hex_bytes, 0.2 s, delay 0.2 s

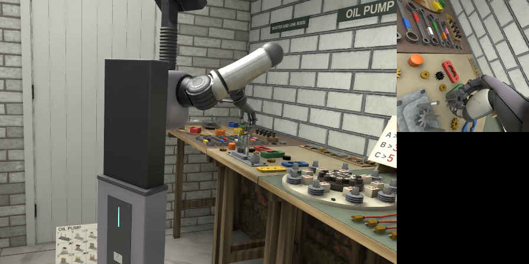R 234 211 1551, 8 99 -10, 78 0 62, 23, tips 12 23 104, 18 59 106, 3 58 105, -11 53 102. Base. Camera 1203, 1 16 99, 100 -6 0

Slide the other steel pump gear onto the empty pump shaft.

7EE7E687B800800800E5C800800800800800800800800800800800800800800800
